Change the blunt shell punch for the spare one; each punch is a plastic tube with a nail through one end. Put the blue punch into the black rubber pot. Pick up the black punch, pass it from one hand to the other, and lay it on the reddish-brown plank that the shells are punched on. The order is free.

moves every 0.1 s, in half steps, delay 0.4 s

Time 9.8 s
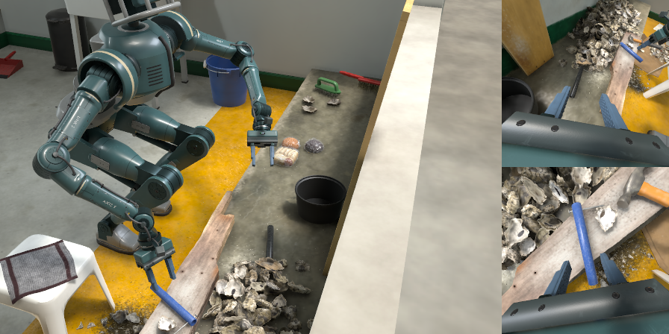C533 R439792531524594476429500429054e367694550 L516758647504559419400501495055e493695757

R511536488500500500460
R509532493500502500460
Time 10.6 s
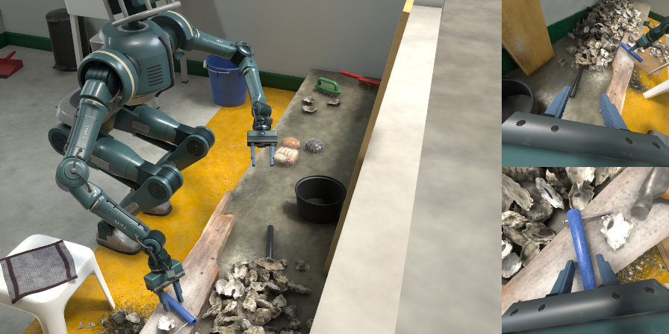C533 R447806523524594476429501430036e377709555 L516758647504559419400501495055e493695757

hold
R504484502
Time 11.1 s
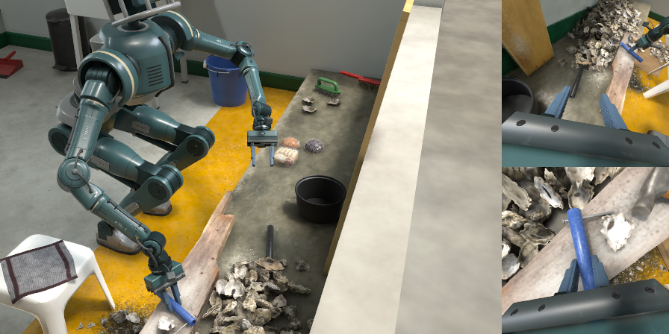C533 R447807523524594476429500430023e377709555 L516758647504559419400501495055e492695757

R538410541505510503500
R553420563512520508500
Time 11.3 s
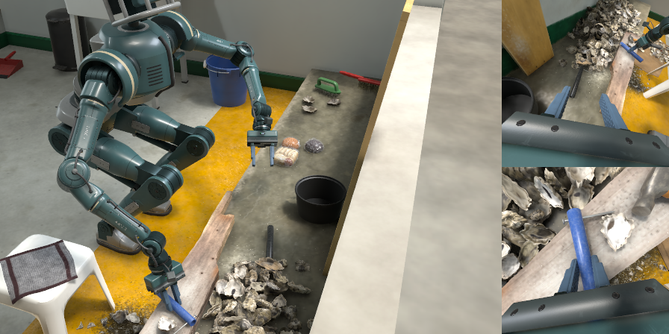C533 R447806523524594476429501430023e377709555 L516758647504559419400501495055e492695757

R566444583518530513500
R573466595521534514500
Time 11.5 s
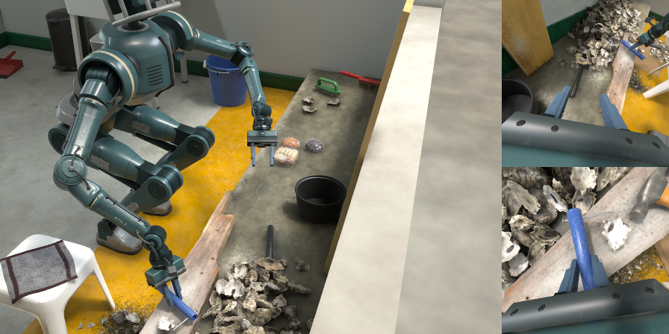C533 R448800524524594476429501430023e375705553 L516758647504559419400501495055e492695757

R577480603523536513500
R578484601522536511500e588560543
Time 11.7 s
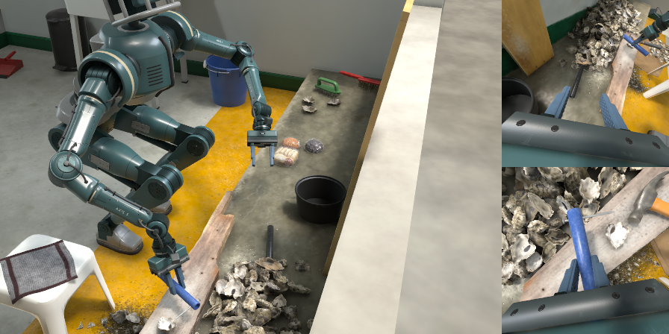C533 R451790528523594476427501432023e374701551 L516758647504559419400501495055e492695757

R577484600516534508500e589554547
R580484600511532504500 L499502498
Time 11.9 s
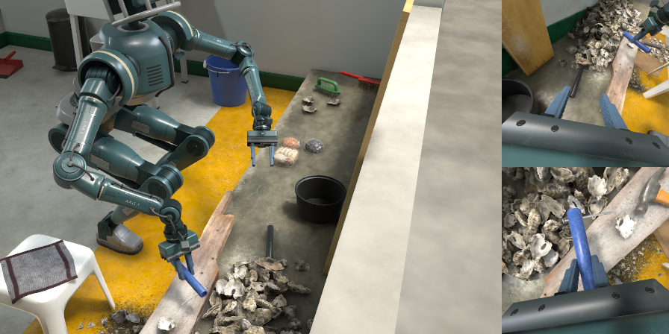C533 R458783535516597480420501440023e379703551 L516758647504559419400501495055e492695757

R580484597501530502500 L494506489
R582484596494528499500 L487510477
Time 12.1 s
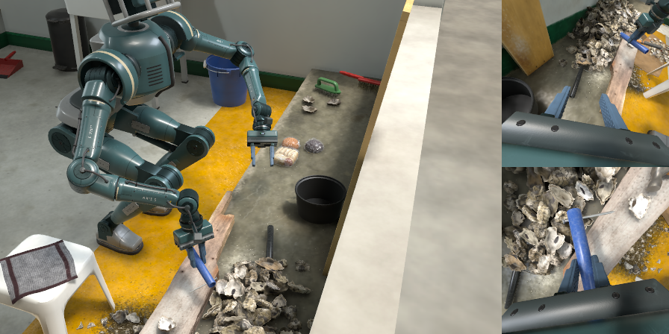C533 R466781546510599486413502450023e387709554 L516758647504559419400501495055e493695757

R582482593488526497500 L473520460
R579482590482524497500 L465530446
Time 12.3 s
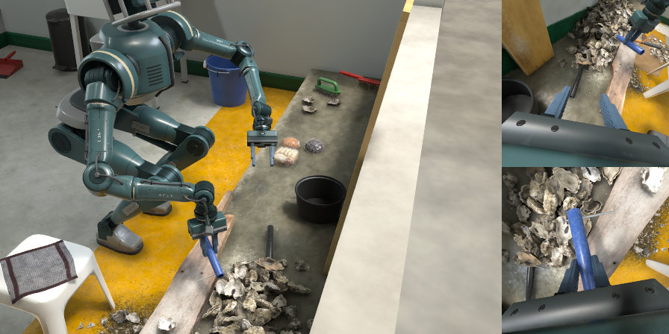C533 R474779556505599492408502462023e397715559 L516758647504559419400501495055e493695757

R573484582478522497500 L460532440
R563486570475518497500 L464528445
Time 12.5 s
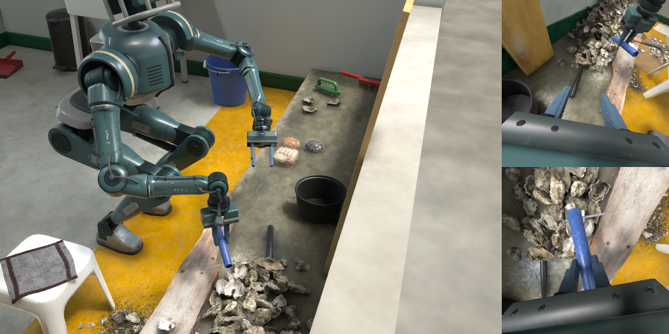C533 R483778566504600492404501472023e406719564 L515759647504559419400501495055e493695756

R546488548478510497500 L475522459500498500500
R528492529482506499500 L483514472
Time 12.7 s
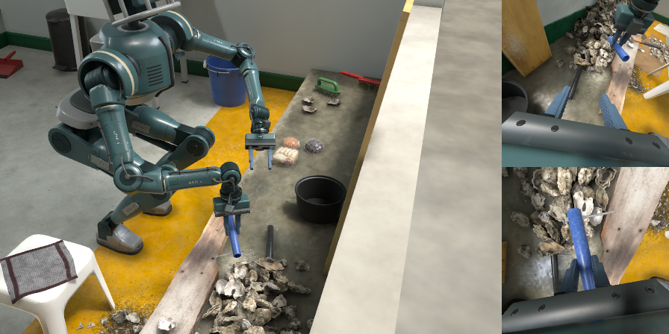C533 R491776576503599488402501481023e415721570 L513760643504559419400501495055e494696753

R513496513490502500500 L493506488
hold
